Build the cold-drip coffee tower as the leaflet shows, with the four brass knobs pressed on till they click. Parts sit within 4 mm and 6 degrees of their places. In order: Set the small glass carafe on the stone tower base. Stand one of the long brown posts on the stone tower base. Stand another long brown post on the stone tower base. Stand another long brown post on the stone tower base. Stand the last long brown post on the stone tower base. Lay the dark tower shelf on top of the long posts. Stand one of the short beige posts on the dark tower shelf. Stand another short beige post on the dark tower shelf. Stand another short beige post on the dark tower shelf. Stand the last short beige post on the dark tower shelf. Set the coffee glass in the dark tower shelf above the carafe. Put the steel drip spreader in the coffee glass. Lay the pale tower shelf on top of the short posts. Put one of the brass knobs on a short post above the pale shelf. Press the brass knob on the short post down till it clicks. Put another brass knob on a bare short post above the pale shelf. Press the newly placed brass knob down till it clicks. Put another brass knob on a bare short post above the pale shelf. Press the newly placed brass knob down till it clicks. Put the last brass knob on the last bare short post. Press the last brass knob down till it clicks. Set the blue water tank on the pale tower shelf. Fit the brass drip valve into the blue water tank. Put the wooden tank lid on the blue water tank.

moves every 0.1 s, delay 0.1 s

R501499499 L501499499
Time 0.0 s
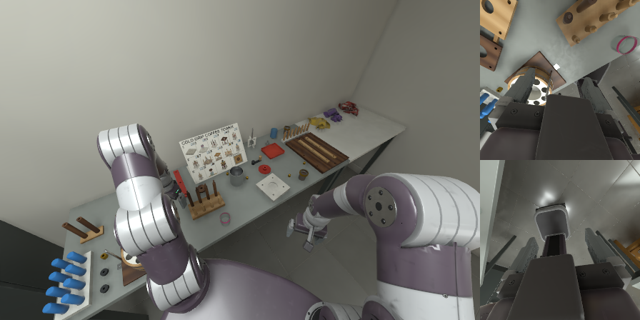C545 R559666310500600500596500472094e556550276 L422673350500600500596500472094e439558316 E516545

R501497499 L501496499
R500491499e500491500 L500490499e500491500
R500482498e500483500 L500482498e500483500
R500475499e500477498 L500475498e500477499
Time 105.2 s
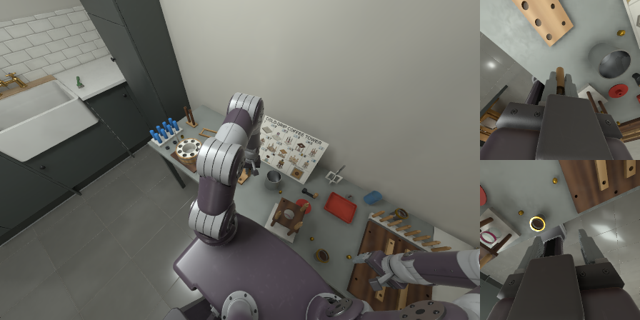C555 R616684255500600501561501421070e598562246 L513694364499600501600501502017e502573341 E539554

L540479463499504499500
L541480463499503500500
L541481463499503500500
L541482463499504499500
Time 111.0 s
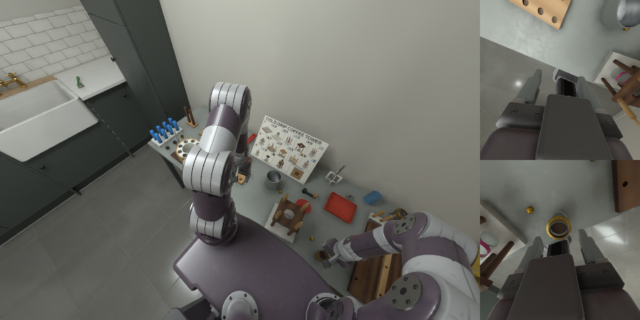C555 R598715271500600500562500422070e592590264 L498684352500600501592500460070e493561331 E539554

R499499500 L499499499
hold
R499500499
hold
hold
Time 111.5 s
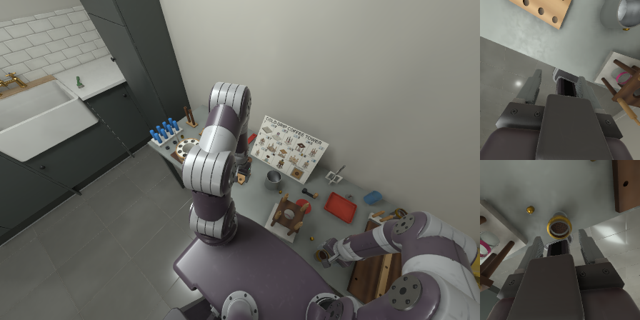C555 R598715271500600500562500422070e592590264 L498684351500600501592500460070e493560331 E539554

R500510500
R500521501
R500524500
R500519499
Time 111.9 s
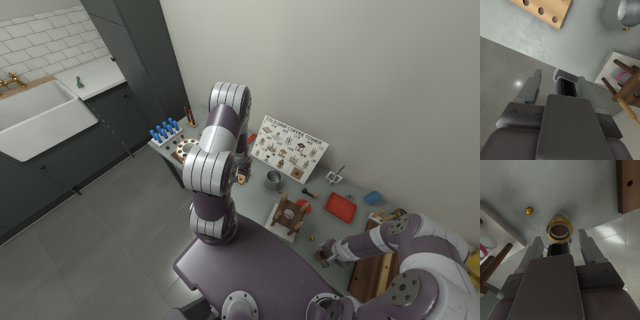C555 R598719271500600500562500422070e592594264 L498684352500600501592500460070e493560331 E539554

R500510499
R500503499
hold
R500499499500500500476
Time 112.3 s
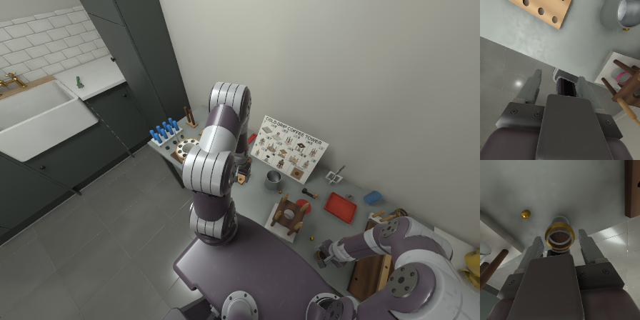C555 R598725271500600500562500422070e592600264 L498684351500600501592500460070e493560331 E539554

hold
hold
hold
R499498500
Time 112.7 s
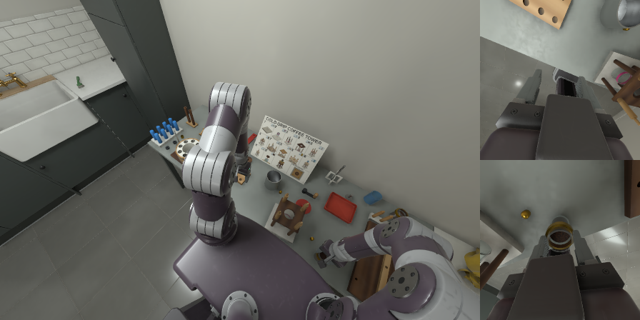C555 R598725271500600500562500422049e592599264 L498684352500600501592500460070e493560331 E539554

R499488501
R498475502
R496461505
R492453507
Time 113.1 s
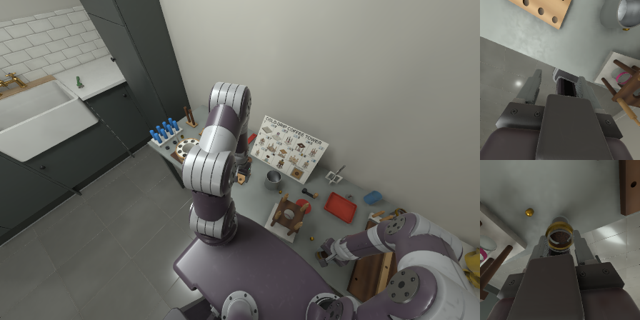C555 R597718272500600500562500422049e592595265 L498684351500600501592500460070e492560331 E539554

R490448510500500500500
R489447512
R490451512
R490456512
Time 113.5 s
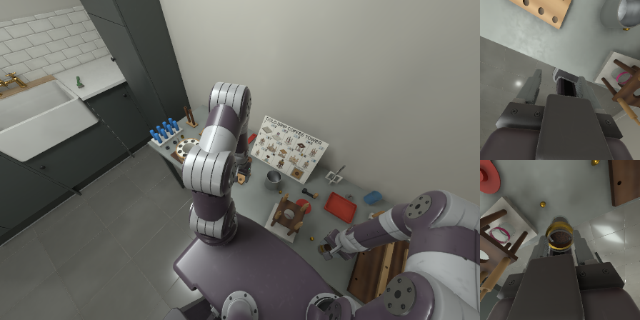C555 R593697276501600500562500422049e589574268 L498684352500600501592500460070e493560331 E539554

R491463511
R492472508
R493479507
R493482506
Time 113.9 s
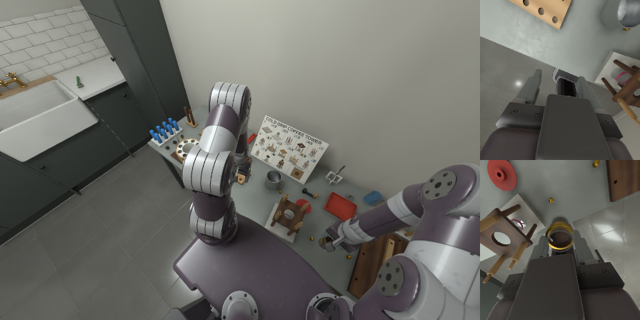C555 R590683280500600500562500422049e586559272 L498684351500600501592500460070e493560331 E539554

R493483506
R494482506
R490474510
R484463516e469476477 Le501499505
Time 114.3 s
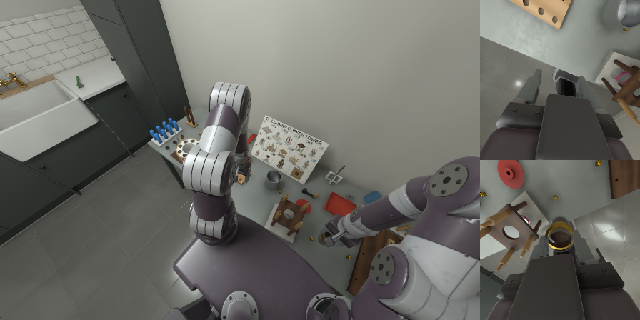C555 R587676282500600500562500422049e581552271 L498684351500600501592500460070e493560331 E539554

R477457523e465475474 L499499499
R473458528e467481477
R469466532
R466477535
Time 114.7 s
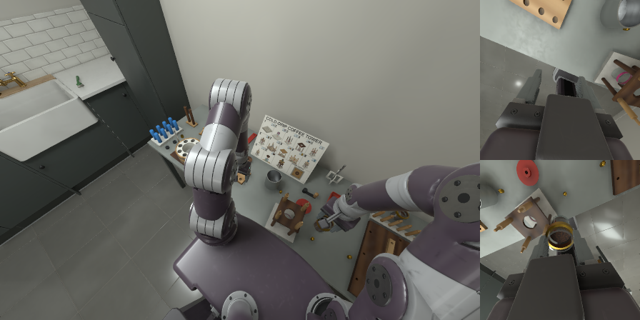C555 R578658292501600499562499422049e568541262 L498683352500600501592500460070e493559332 E539554

R465492536
R466507535
R470520530
R476529523
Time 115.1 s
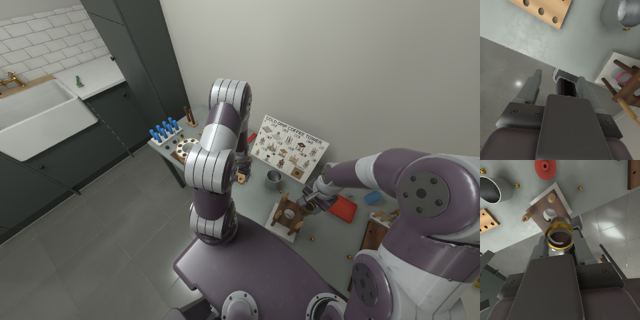C555 R564657307501600499562499422049e560543266 L498683352500600501592500460070e493559332 E539554

R485535513
R493538504
R499534499
R500527497
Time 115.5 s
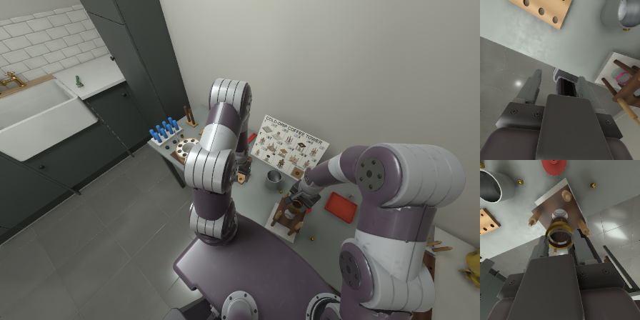C555 R559671312500600499562499422049e557552279 L498683351500600501592500460070e493559332 E539554

R500516498
hold
R500500499
hold
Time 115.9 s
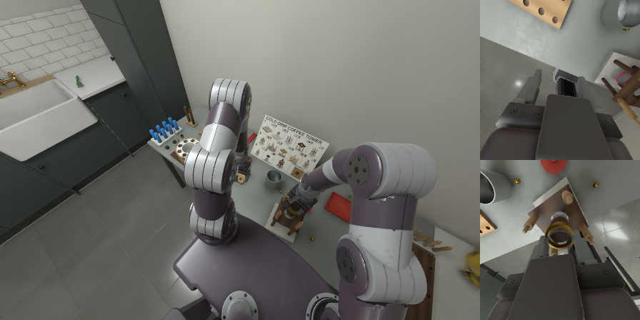C555 R559677312500600500562500422049e557557284 L498683351500600501592500460070e493559332 E539554

hold
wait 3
R501499498
hold
hold
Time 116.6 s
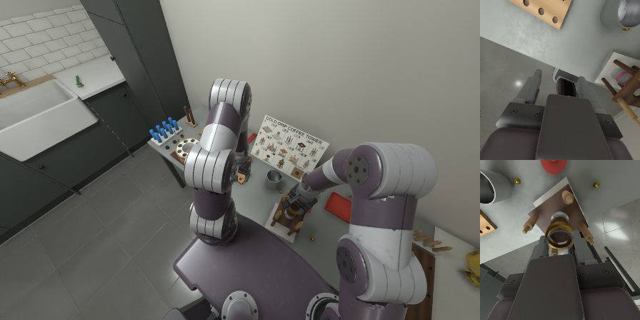C555 R559677312500600500562500422049e558557284 L498683351500600501592500460070e493559332 E539554

R500500499
R500506499
R499513499
R499513498
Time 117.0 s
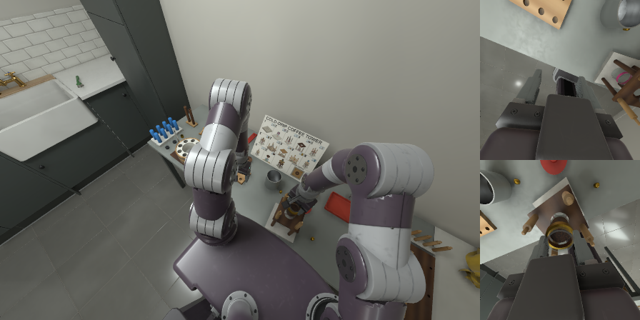C555 R559679312500600500562500422049e558558285 L498683351500600501592500460070e493559332 E539554

R500508498
R500506498
R500507498
R500511499
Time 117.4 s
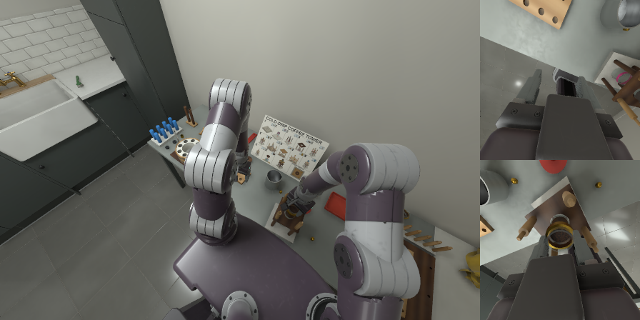C555 R559683312500600500562500422049e558562287 L498683351500600501592500460070e493559332 E539554

R500515499
R500516498
R500516498
R500516498
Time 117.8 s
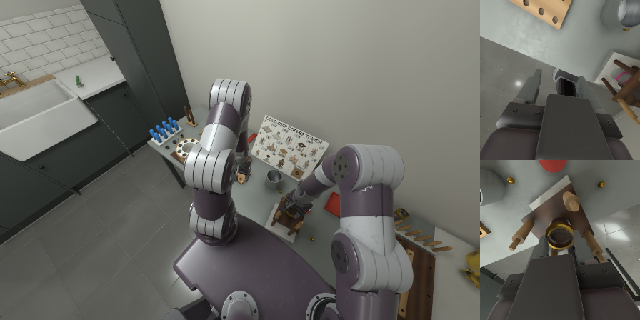C555 R559690312500600500562500422049e558567291 L498683351500600501592500460070e493559332 E539554

R500516498
R500512499
R501508498
R501504498
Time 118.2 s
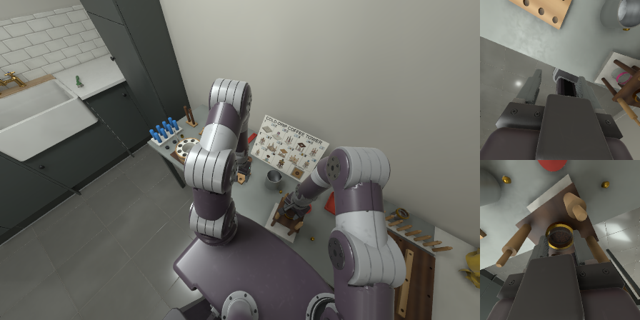C555 R559696312500600500562500422049e558572294 L498683351500600501592500460070e493559332 E539554

R500501498
hold
hold
R500501498500500500513
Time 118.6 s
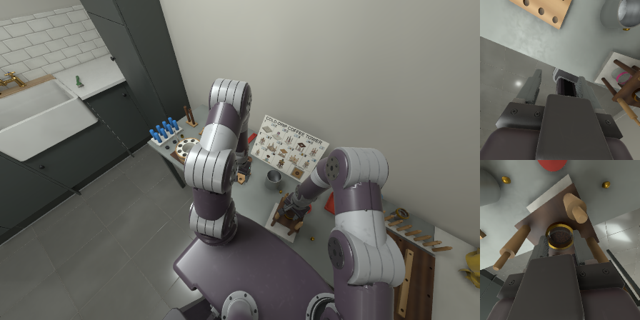C555 R559697312500600500562500422049e558573295 L498683351500600501592500460070e493559332 E539554

hold
hold
hold
R500496499
R500486499
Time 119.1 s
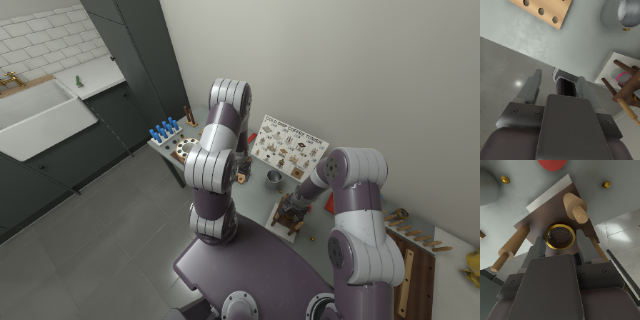C555 R559697312500600500562500422062e558574295 L498683351500600501592500460070e493559332 E539554

R501475499
R503467499
R506463499500500500496
R516463499
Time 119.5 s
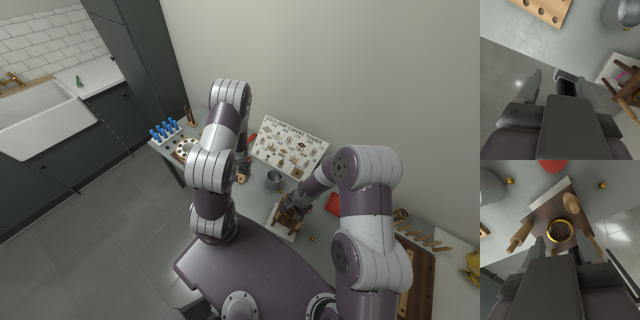C555 R559689312500600500562500422062e558566290 L498683351500600501592500460070e493559332 E539554

R529464500500500500495
R541471500
R550479500500500500494
R555491499
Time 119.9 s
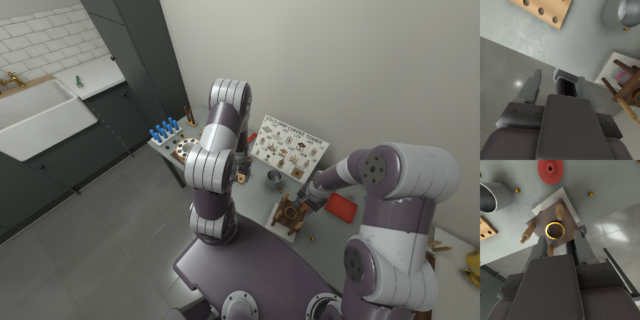C555 R570674312500600501563501422053e565556282 L498683351500600501592500460070e493559332 E539554

R556501499500500499495
R555512499
R554519499500501499495
R552525498
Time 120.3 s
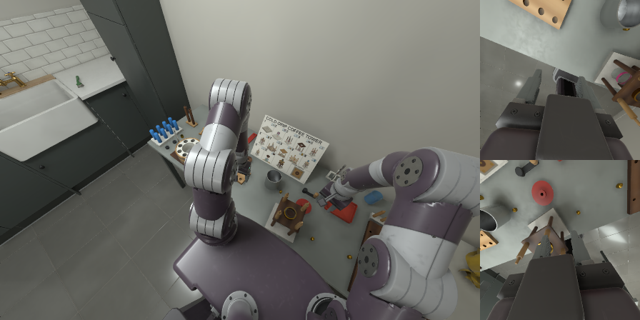C555 R592674313500600501563501422042e578558280 L498683351500600501592500460070e493559332 E539554

R550529498
R547532498
R545534499500500499500
R544536499
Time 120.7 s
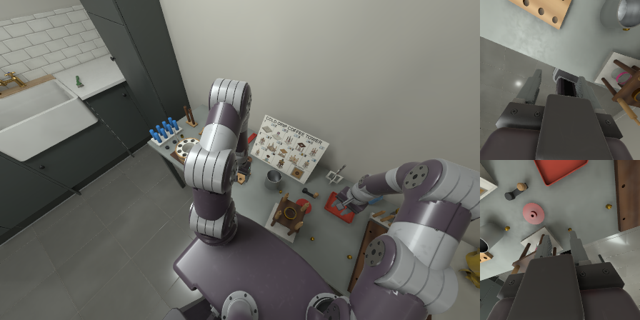C555 R612685313499600500562501421037e592570282 L498683351500600501592500460070e493559332 E539554

R542538499500500499497
R538537498
R533533498501500499500
R525525498
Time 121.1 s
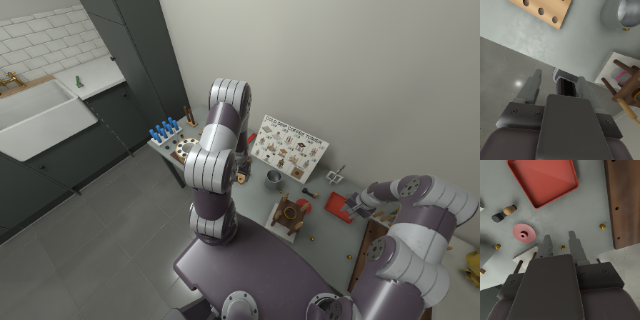C555 R629700313499600500562500421034e604587282 L498683351500600501592500460070e493559332 E539554

R517518499
R508510499
hold
hold
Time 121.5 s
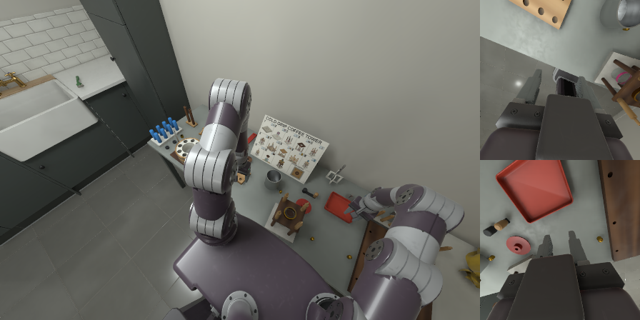C555 R637708313499600500562501421034e608597282 L498683351500600501592500460070e492559332 E539554

hold
hold
hold
B507500500
B518501500
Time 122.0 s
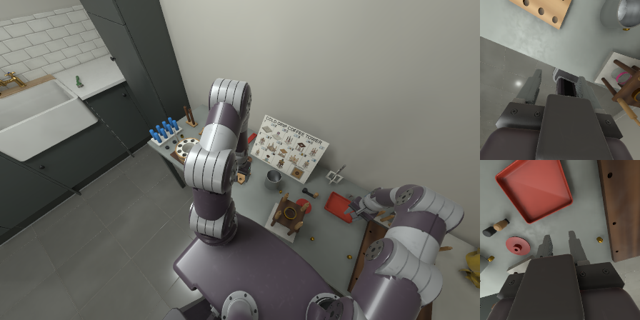C555 R637708313500600501562500421034e608597282 L498683351500600501592500460070e493559332 E539554

R501500501 B531501501
B541501501
B550501501
B556502500
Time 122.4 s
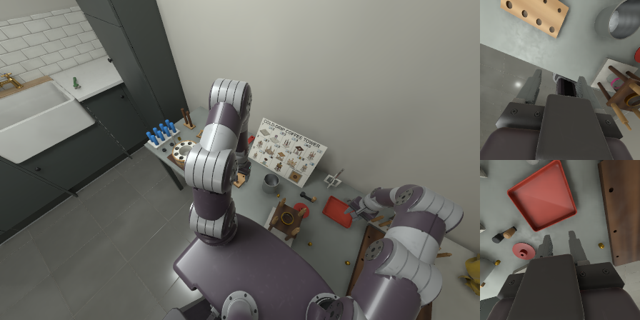C555 R638708314500600501562500421034e610597283 L498683352500600501592500460070e494559334 E539554

B557502501
B555502501
B550501501
B542501500
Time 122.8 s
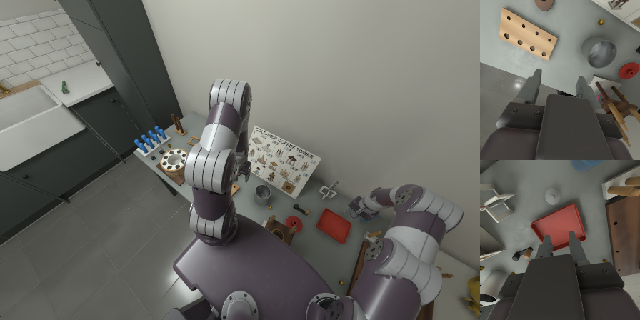C555 R637709313500600500562500421034e608597281 L497683351500600500592500460070e492559331 E539554

B531501500
B518501500
hold
hold
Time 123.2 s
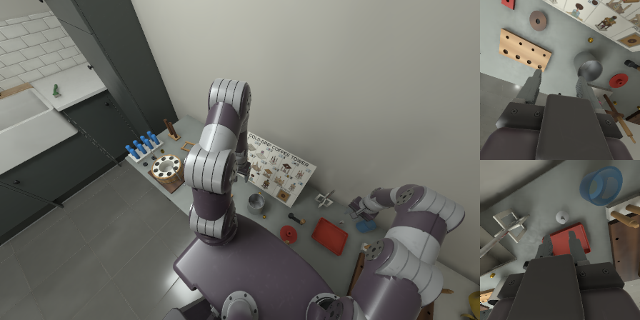C555 R636709312500600500562500421034e607596280 L497683350500600500592500460070e491559330 E539554

hold
hold
hold
hold
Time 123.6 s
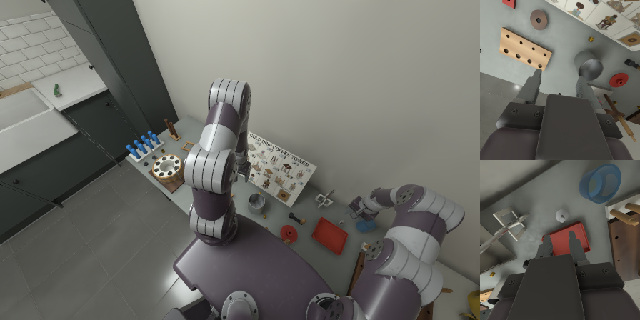C555 R637708314500600501562500421034e609597283 L498683352500600501592500460070e493559333 E539554

hold
hold
R503506495
R508516493
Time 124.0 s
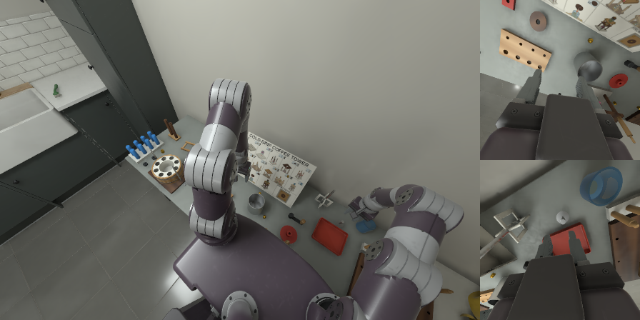C555 R637708313500600500562500421034e608597281 L497683351500600501592500460070e492559332 E539554

R508527492
R506531495
R503527496
R501519497
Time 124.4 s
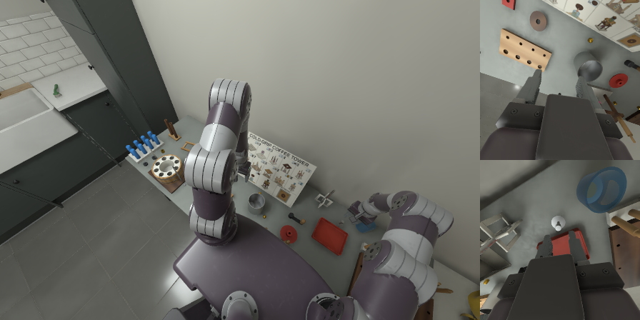C555 R640718311500600500562500421034e611607281 L498683351500600501592500460070e493559332 E539554

R500509498 L499499499
hold
hold
hold
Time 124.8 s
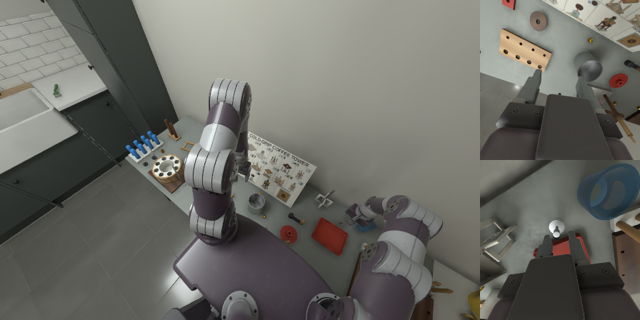C555 R641723311500600500562500421034e611612281 L498683351500600501592500460070e493559332 E539554

hold
hold
R499499500
hold
R499499499
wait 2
R495509501
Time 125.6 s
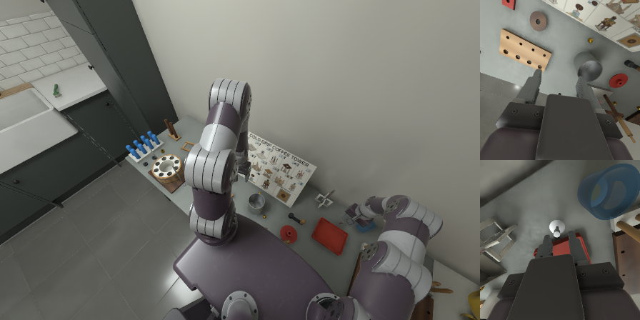C555 R641723311500600501562500421034e611612281 L498683351500600501592500460070e493559332 E539554

R492518502499500500500
R493521501
R497517500
R499509500
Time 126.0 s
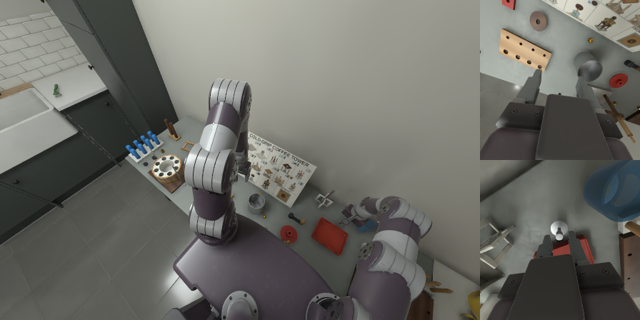C555 R639729312500600499562500421034e610618282 L498683351500600501592500460070e493559332 E539554

hold
R500499499
R499499499500500500466
hold
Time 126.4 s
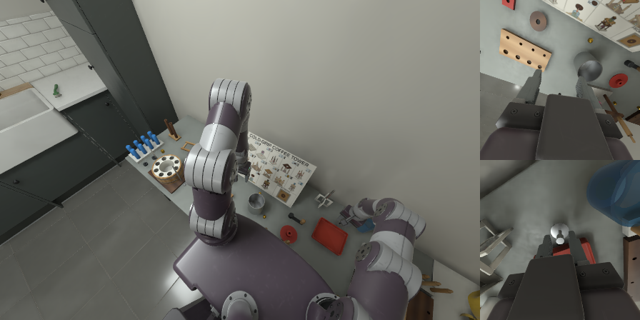C555 R639732312500600500562500421034e610620282 L498683351500600501592500460070e493559332 E539554

R500499499
hold
R500497499
R499487499
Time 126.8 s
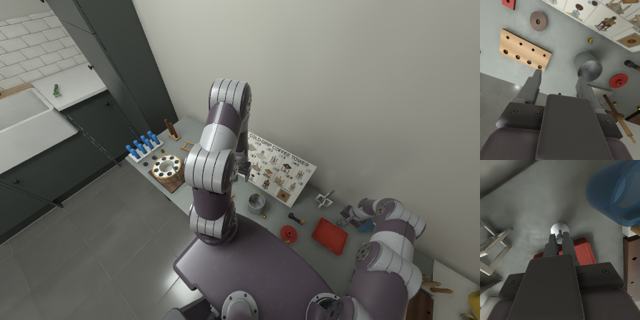C555 R639732312500600499562500421013e610620281 L498683351500600501592500460070e493559332 E539554

R496475499
R489463498
R481455497
R473452496
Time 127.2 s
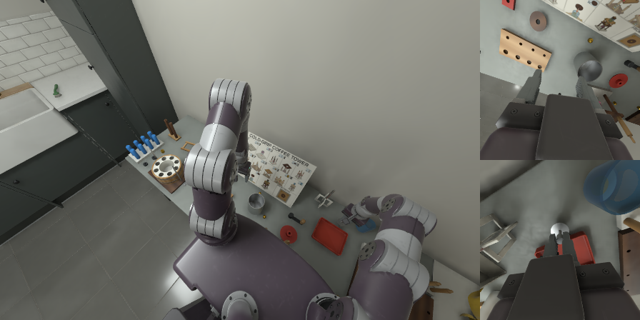C555 R637723311500600500562500422013e609610282 L498683351500600501592500460070e492559332 E539554

R468453494
R465455494
R464457493
R462458493
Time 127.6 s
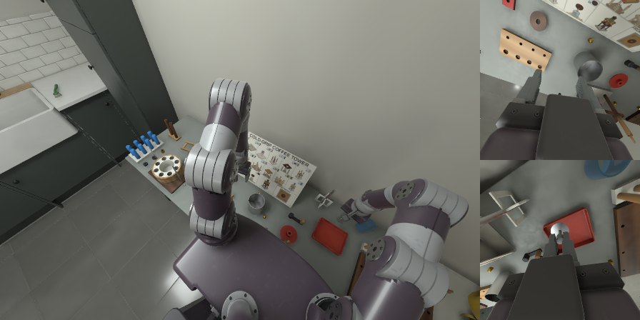C555 R624704310501600500562500421013e603588283 L498683351500600501592500460070e493559332 E539554

R461459493
R459460493
R458461493
R458461493
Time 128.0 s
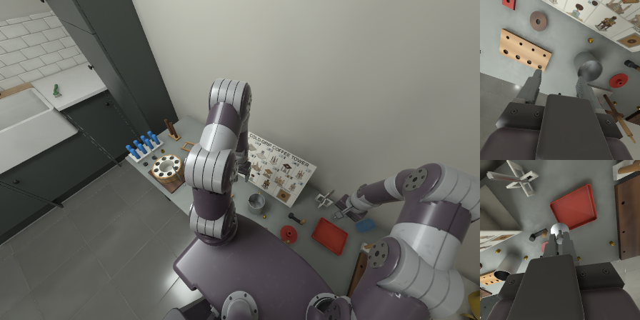C555 R608688307501600500562500421013e592569281 L498683351500600501592500460070e493559332 E539554

R457463492
R456464492
R455466492
R453468492
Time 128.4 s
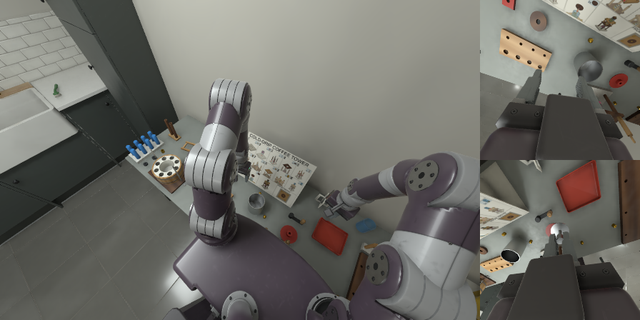C555 R591673304501600500562500421013e578555275 L498683352500600501592500460070e493559332 E539554

R452472491
R455478492
R461486493
R471497495
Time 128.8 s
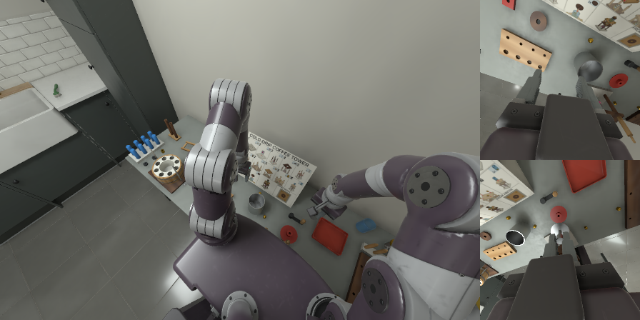C555 R572662300501600500562499421013e565545268 L498683352500600501592500460070e493559332 E539554

R482505495
R492505497
R497502498
hold
